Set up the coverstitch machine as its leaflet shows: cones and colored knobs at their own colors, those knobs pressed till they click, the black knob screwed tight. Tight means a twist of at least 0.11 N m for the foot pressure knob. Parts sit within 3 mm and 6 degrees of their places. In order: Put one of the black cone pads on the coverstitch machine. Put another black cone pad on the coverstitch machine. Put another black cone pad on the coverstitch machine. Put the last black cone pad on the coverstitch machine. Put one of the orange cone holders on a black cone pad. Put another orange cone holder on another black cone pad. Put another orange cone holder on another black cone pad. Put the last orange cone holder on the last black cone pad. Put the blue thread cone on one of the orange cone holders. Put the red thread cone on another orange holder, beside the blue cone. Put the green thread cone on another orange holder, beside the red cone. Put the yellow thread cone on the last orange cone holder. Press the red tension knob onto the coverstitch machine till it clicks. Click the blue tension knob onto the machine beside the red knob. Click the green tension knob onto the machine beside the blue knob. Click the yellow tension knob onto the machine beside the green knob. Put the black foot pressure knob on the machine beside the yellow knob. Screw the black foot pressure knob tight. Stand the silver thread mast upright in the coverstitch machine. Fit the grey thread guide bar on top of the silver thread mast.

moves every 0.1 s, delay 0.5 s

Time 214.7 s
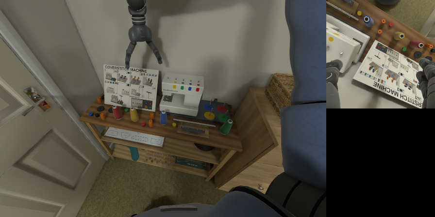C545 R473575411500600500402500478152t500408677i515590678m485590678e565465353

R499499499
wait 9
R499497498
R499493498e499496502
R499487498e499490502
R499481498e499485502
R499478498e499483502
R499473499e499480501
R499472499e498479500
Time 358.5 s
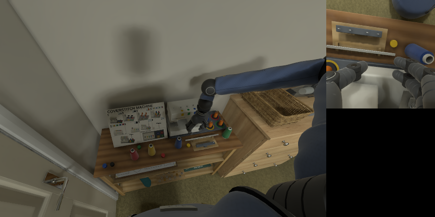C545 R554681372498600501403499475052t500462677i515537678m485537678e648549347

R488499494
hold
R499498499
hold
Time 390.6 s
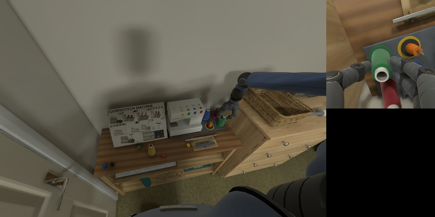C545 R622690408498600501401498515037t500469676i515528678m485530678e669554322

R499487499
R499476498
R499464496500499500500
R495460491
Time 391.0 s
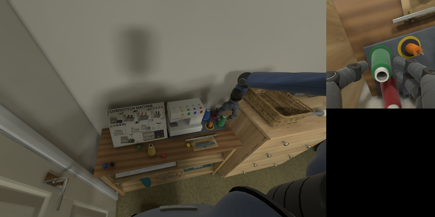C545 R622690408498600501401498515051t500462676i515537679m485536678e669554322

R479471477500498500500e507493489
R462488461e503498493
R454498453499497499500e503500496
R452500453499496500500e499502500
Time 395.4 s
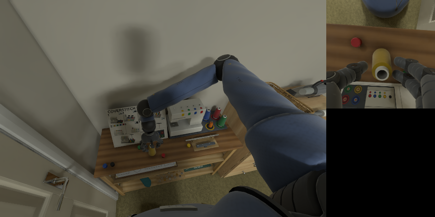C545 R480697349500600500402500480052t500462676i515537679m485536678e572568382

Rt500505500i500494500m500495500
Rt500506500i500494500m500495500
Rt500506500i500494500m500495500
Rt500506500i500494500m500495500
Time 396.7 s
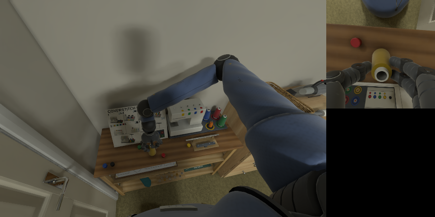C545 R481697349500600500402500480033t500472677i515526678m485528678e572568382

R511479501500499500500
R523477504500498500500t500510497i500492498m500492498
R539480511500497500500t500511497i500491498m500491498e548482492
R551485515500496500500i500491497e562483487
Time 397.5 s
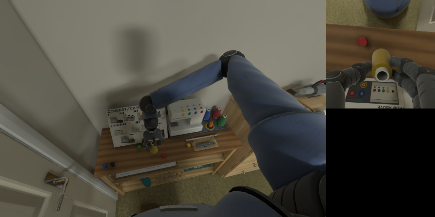C545 R486689350500600500402500479032t500472676i515527678m485528678e579563381

R560486520500493499500e561487467
R560488518500493499500e558488464
R560487519501493499500e556490461
R560488519501493499500e553492459
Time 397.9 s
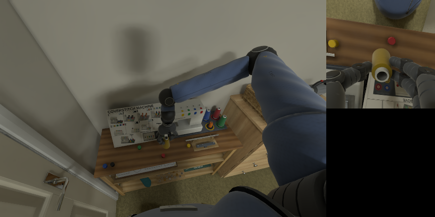C545 R512683358499600500404499471032t500472676i515526678m485528678e613554371

R560487520500494499500e549494458
R560488519500494499500e546495457
R560487519500493499500e542496457
R560487519500493499500e535497460
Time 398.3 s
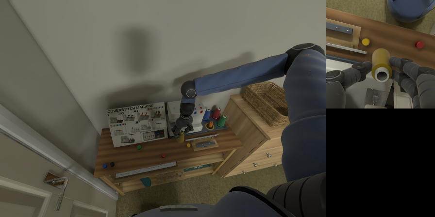C545 R535679366499600500407499463032t500472676i515526678m485528678e633550359

R559487520500494499500e531499462
R558488523501495499500e527499465
R553491526501496499500e519501474
R544494530501496499500e508501487
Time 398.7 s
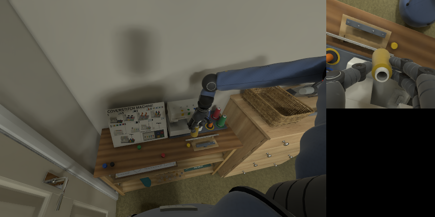C545 R564674375499600500412499452032t500472676i515526678m485528678e658547337

R528498533500497498500
R514501534501498498500
R501501529501498499500
R496503520
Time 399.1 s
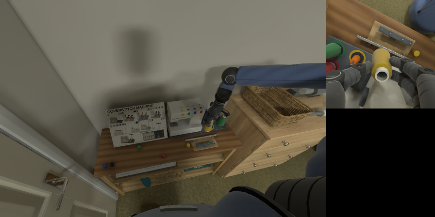C545 R586670384499600500416499445032t500472676i515526678m485528678e668546325

R495501510
hold
hold
hold
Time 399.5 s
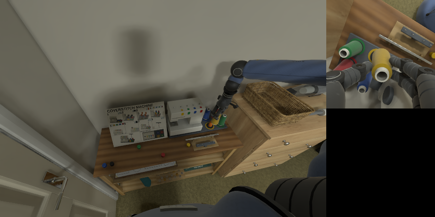C545 R600669399500600500419499441032t500472676i515526678m485528678e667544325

hold
hold
R498498500
hold
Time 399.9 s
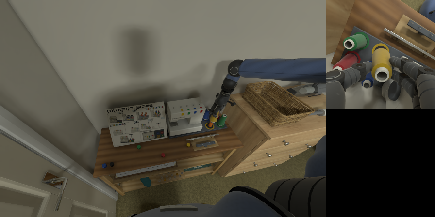C545 R599670403500600500420500441032t500472676i515526678m485528678e666545327

hold
hold
R500505500
R500513501500500501500
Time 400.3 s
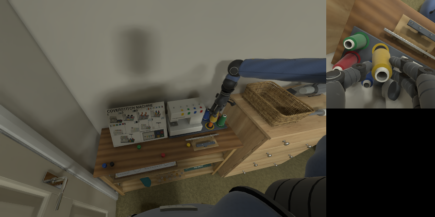C545 R599670403500600500420500441032t500472676i515526678m485528678e665545328

R500519501
R500521500
R500522499501500500500
R499521498
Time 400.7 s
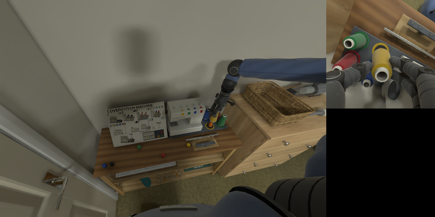C545 R599670404500600500419500441032t500472676i515526678m485528678e665545328

R499518498
R499515499e496504505
R500511499
R499507499
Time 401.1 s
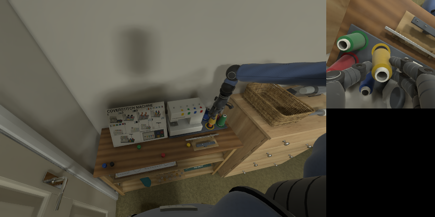C545 R599679404499600500420499441032t500472676i515526678m485528678e664547330

R499503498
hold
R499498499
hold
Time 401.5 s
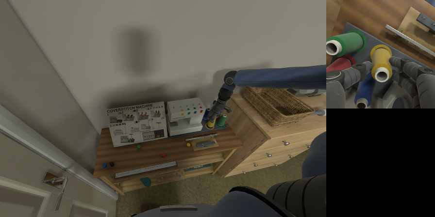C545 R600688404499600500420499441032t500472676i515526678m485528678e662550332

Rt500509497i500494498m500493498
Rt500503499i500498499m500498499
Rt500499500i500501500m500501500
Rt500498500i500502500m500502500
Rt500497500i500503500m500503500
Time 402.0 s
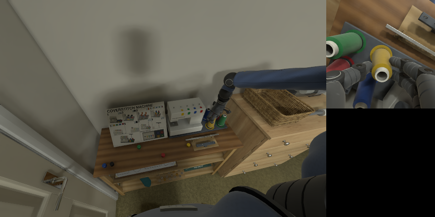C545 R599689404499600501420500441032t500472676i515526678m485528678e662551332

Rt500496500i500504500m500504500
Rt500494500i500506500m500505500
Rm500503500
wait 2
R499497499
R499487499
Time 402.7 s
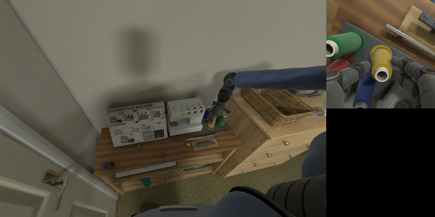C545 R599689404499600501420500441041t500467677i515531678m485532678e662551332

R499475498
R498464492
R494462485500499500500
R482477476500497500500e504493494
R470497469499496500500
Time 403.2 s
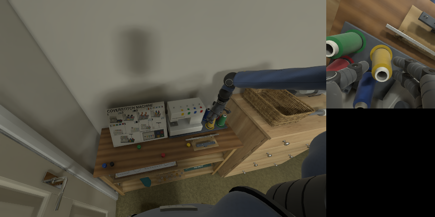C545 R599689404499600501420500441048t500464677i515535678m485534678e662551332

R463508468499495499500
R461511468499494500500
R456513465500493500500e487506516
R452516460500492500500e483505521
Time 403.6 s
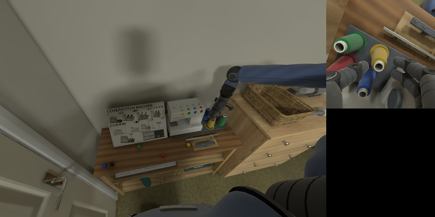C545 R598676401499600501420500440048t500464677i515535678m485534678e666547327

R448516459499491500500e478507526
R446516460499490501500e473510530
R445518462499490501500e469512533
R445517465500490500500e463514535
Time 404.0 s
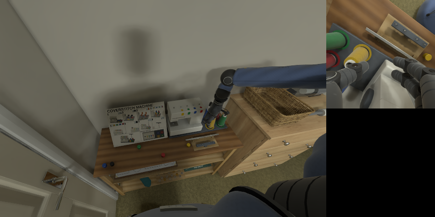C545 R584678389499600501425500434048t500464677i515535678m485534678e664548330

R443517467500490500500e458516537
R442517468500490501500e451517536
R441518471500491501500e446520535
R441517474499491500500e443521534
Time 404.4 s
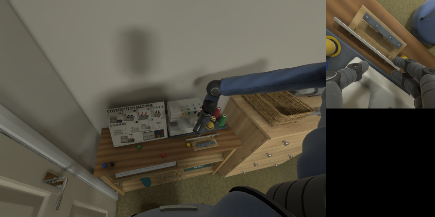C545 R563685373500600501434500425048t500464677i515535678m485534678e654550342

R442516476499492500500e441521530
R446517476500494500500e444522525
R453513481500495501500e452517518
R461510484500496501500
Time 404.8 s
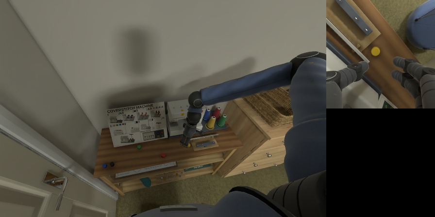C545 R539693358500600501446501416048t500464677i515535678m485534678e633556359

R471507487500497501500
R479505490
R488502495
hold
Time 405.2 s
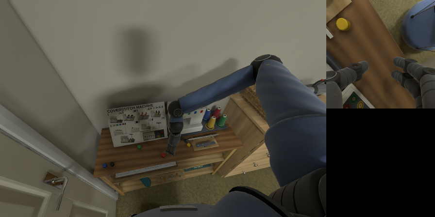C545 R513702347501600500456500410048t500464677i515535678m485534678e601567375

R499499499
hold
hold
hold
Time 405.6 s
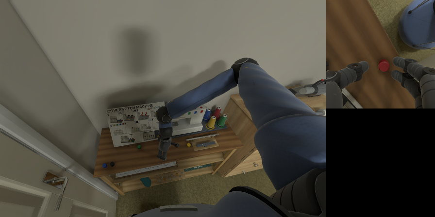C545 R502705343500600500460500409048t500464677i515535678m485534678e591571378

hold
R500499499
hold
hold
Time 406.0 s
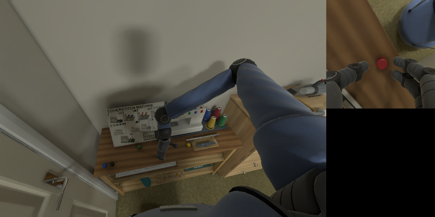C545 R501706343500600500459500409048t500464677i515535678m485534678e591571378

hold
R497505499t500505500i500495500m500495500
R495512499
R497514498t500505500i500495500m500495500
R499511499t500503499
R499506499501499500500t500501500
hold
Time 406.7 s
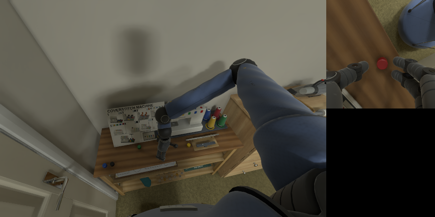C545 R501706343500600500459500409046t500465677i515534678m485533678e591572378

hold
hold
Rt500505500i500495500m500495500
hold
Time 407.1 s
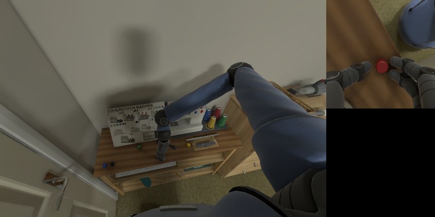C545 R501712343500600500460500408036t500470676i515529678m485529678e589576377

Rt500505500i500495500m500495500
Rt500505500i500495500m500495500
Rt500505500i500495500m500495500
Rt500505500i500495500m500495500
Rt500501500i500495500m500499500
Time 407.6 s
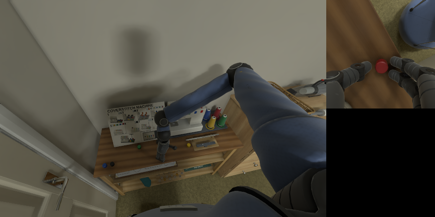C545 R501712343500600500460500408034t500471677i515528678m485527678e589576377

Rt500501500i500499500m500499500
Rt500506497i500496498m500495498
Rt500512496i500493497m500491497
hold
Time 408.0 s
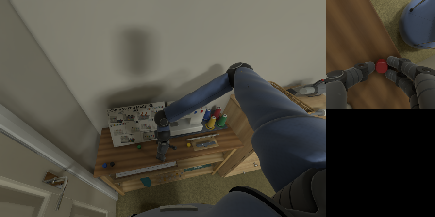C545 R500712343500600500460500408021t500477677i515521678m485521678e589576377

hold
hold
hold
R500495499
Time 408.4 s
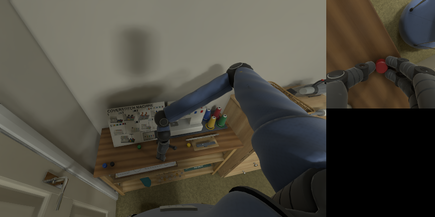C545 R500712343500600500460500408018t500479676i515519678m485520678e589576377

R500487499e502489501
R503477500
R509468502
R518460504500499500500
R527453509500498499500t500510496i500492497m500491497e538463492
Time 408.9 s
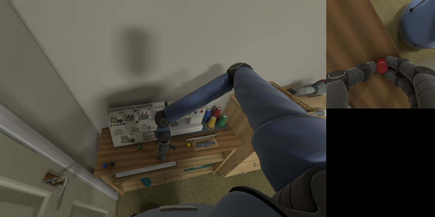C545 R501712343500600500460500408017t500480676i515519678m485520678e589576377

R533450512499497499500t500511496i500491497m500490497e544458487
R537450516499496499500t500513495i500490496m500489496e550459482
R538451520500496499500t500514495m500488496e554462476
R539453522500496499500e555464472
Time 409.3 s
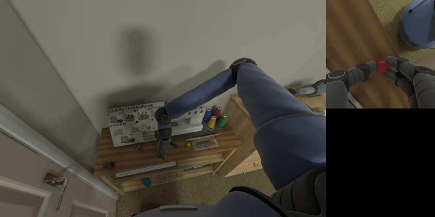C545 R504701343499600501461500408017t500480676i515519678m485520678e596566377

R539454525500495499500e552468469
R538454530500495499500e547471468
R535457534500496499500e541476469
R533459538500496499500e535479471
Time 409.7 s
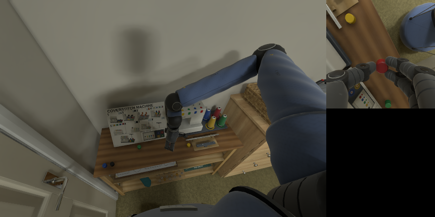C545 R516683348499600500464500407017t500480676i515519678m485519678e610552372

R531461541500495499500e529483474
R529461544500495499500e521484479
R528463547500496499500
R528467549500496499500
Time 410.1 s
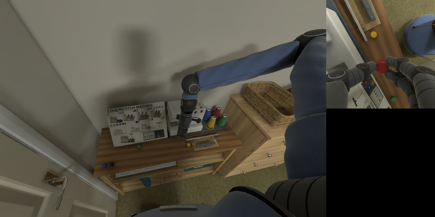C545 R534661362499600501471501404016t500480676i515518677m485519678e636536356

R528476548500496499500e506485491
R528486547501497499500e500481495
R525497543501498499500e498489499
R522508535501498499500
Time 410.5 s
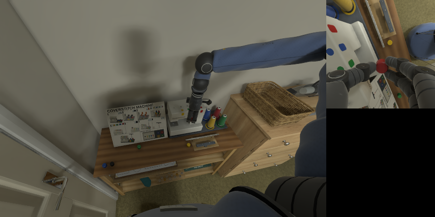C545 R546647377499600500477500403016t500480676i515519677m485519678e644530348

R517514525
R512515516
R506511508
R501504503
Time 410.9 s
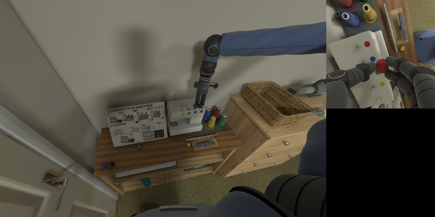C545 R558637398499600499483499402016t500480676i515519677m485519678e647523344

hold
R499498498
R499499498501499500500
hold
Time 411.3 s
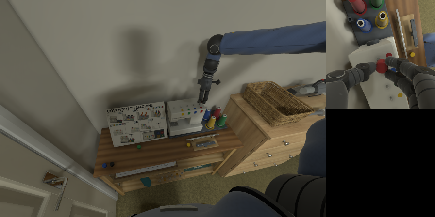C545 R566643410499600499484499401016t500480676i515518677m485519678e646525345

hold
hold
R498499500
R498501501500500501500
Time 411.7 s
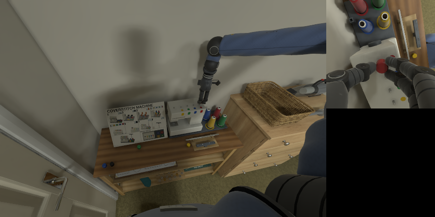C545 R567643411500600500484500401016t500480676i515518677m485519678e646525345

R498503500
R499504499
R499504498
R499504498
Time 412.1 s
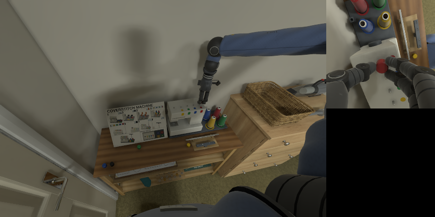C545 R566644411499600501485501401016t500480676i515518677m485519678e646525345

R499504498
R499503499
hold
hold
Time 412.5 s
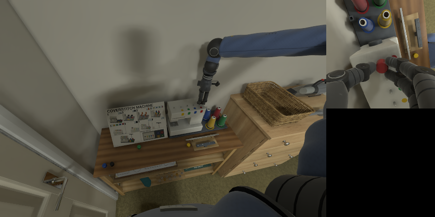C545 R566646412499600500485500401016t500480676i515518677m485519678e646526346

hold
hold
hold
hold
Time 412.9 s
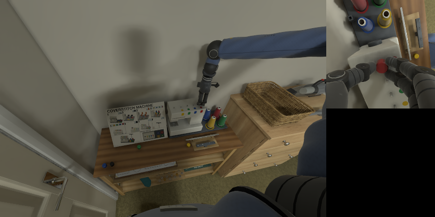C545 R566648412499600500485500401016t500480676i515518677m485519678e646527346

R499498498
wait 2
R499499499
R499501499t500521490i500485494m500483493
R499502499t500526487i500480492m500478491
R499502499t500527487
R499503498i500480492m500477490
R499505498t500524489i500481493m500479491
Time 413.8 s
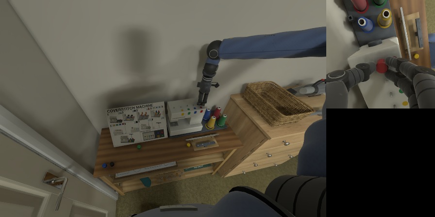C545 R566648412499600501485500401016t500480676i515518677m485519678e646527346

R499506498t500519492i500485495m500482494
R499508498t500522490i500483494m500481493
R499509499t500525488i500481492m500479491
Rt500527487i500479491m500478491
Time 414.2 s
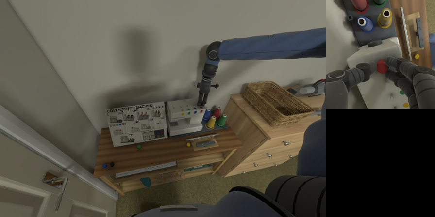C545 R566649412499600501485500401015t500481676i515518677m485519678e646528346

R499503498i500480492e500500500
R499498498
R499496498
R498494498
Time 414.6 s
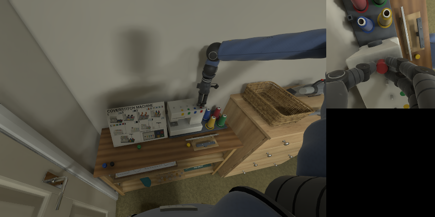C545 R566650412498600501485500401015t500481676i515518677m485519677e646529347

hold
R498495498
hold
hold
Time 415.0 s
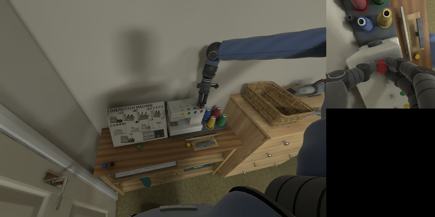C545 R566650412498600500485500401015t500481676i515518677m485519677e646528347

R499498498
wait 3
R499498499
hold
hold
